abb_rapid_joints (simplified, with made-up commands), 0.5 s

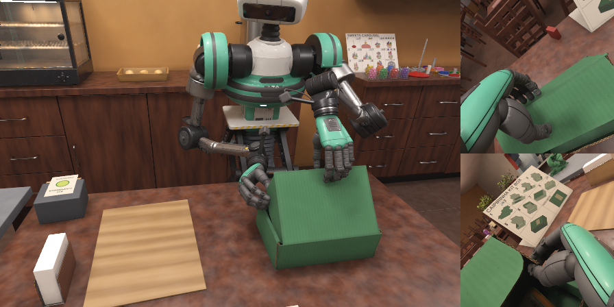R joints 0 15 -33 117 -63 -58 152, 519 -123 890, 92 33 -19, 34 -94 2, 0, tips 15 37 124, 20 52 125, 4 52 125, -12 52 121, -28 50 109. L joints 60 17 -50 106 24 -103 53, 524 15 961, -1 1 -100, -100 0 1, 50, tips 15 -14 124, 21 -80 125, 4 -80 125, -13 -80 121, -27 -82 109. Torso joints 238. Base. Camera 1144 -342 1331, -88 17 -44, 18 98 2
T_ROB_R: MoveAbsJ [0.2,15.1,-32.7,116.8,-63.3,-57.6,152.2], v10, fine, tool0;
T_ROB_R: g_MoveTo 0.0;
T_ROB_R: Set_thumb [14.5,36.9,124.0];
T_ROB_R: Set_index [20.2,51.8,125.1];
T_ROB_R: Set_middle [4.4,52.0,124.6];
T_ROB_R: Set_ring [-12.4,52.2,120.9];
T_ROB_R: Set_little [-27.6,49.6,109.1];
T_ROB_L: MoveAbsJ [60.4,16.7,-49.9,106.1,23.9,-103.5,53.1], v10, fine, tool0;
T_ROB_L: g_MoveTo 50.4;
T_ROB_L: Set_thumb [14.8,-14.1,124.3];
T_ROB_L: Set_index [21.0,-79.5,125.5];
T_ROB_L: Set_middle [3.7,-79.6,125.3];
T_ROB_L: Set_ring [-12.8,-79.9,121.5];
T_ROB_L: Set_little [-27.5,-81.6,109.1];
Set_torso [238.4];
Set_base [0.0,0.0,0.0];

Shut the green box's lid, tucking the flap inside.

T_ROB_R: MoveAbsJ [0.9,14.8,-32.6,116.2,-62.9,-57.4,151.9], v10, fine, tool0;
T_ROB_R: Set_thumb [14.7,38.9,124.0];
T_ROB_R: Set_index [21.0,49.8,124.6];
T_ROB_R: Set_middle [4.7,50.2,124.2];
T_ROB_R: Set_ring [-12.1,51.5,120.9];
T_ROB_L: MoveAbsJ [60.1,16.9,-49.9,106.2,23.9,-103.2,53.1], v10, fine, tool0;
T_ROB_L: g_MoveTo 49.4;
T_ROB_L: Set_thumb [15.0,-14.9,124.3];
T_ROB_L: Set_index [21.0,-79.0,125.5];
T_ROB_L: Set_middle [3.7,-78.7,125.3];
T_ROB_L: Set_ring [-12.8,-80.0,121.5];
T_ROB_L: Set_little [-27.4,-82.1,109.1];
